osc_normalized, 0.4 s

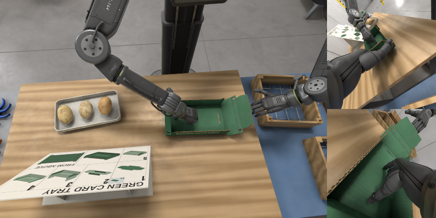R 452 -66 13, 5 -5 -100, 12 99 -4, 60, tips 13 -11 103, 13 87 104, 5 37 63, -8 34 56, -18 32 50. L 468 234 89, 0 0 -100, 5 100 0, 14, tips 76 -62 58, 17 -89 104, 3 -90 105, -10 -86 102, -23 -72 90. Base. Camera 685 -216 745, -37 6 -93, 12 99 2

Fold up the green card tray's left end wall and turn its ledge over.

[0.000, 0.000, 0.000, 0.000, 0.000, 0.000, -0.11, 0.000, 0.000, 0.000, 0.000, 0.000, 0.000, 0.000, 0.000, 0.000, 0.000, 0.000, 0.000, 0.000, 0.000, 0.000, -0.020, -0.248, -0.022, 0.000, 0.000, 0.000, 0.63, 0.001, 0.006, 0.007, 0.000, 0.000, 0.000, 0.000, 0.000, 0.000, 0.000, -0.011, 0.002, -0.008, -0.058, -0.010, 0.000, 0.000, 0.000]
